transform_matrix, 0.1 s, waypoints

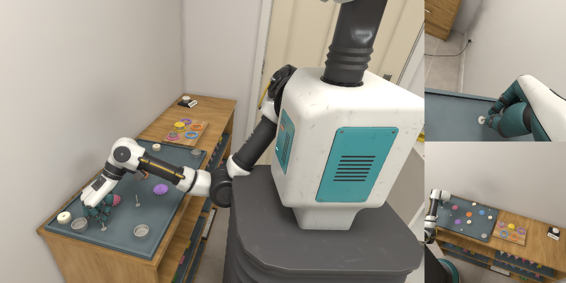R 541 -91 56, 6 7 -100, 67 74 9, 0, tips 15 38 125, 17 52 126, 6 43 74, -10 40 66, -22 39 59. Base. Camera 234 415 650, -3 -85 -52, -100 1 4
matrix: -0.743 0.667 0.062 0.541 0.669 0.740 0.067 -0.091 -0.001 0.091 -0.996 0.056; gripper: 0.000; thumb: 0.015 0.038 0.125; index: 0.017 0.052 0.126; middle: 0.006 0.043 0.074; ring: -0.010 0.040 0.066; little: -0.022 0.039 0.059
base: 0.000 0.000 0.000

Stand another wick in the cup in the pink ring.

matrix: -0.741 0.669 0.059 0.541 0.671 0.739 0.062 -0.092 -0.002 0.085 -0.996 0.067; thumb: 0.015 0.040 0.124; index: 0.016 0.052 0.125; middle: 0.006 0.043 0.072; ring: -0.010 0.040 0.064; little: -0.021 0.039 0.058
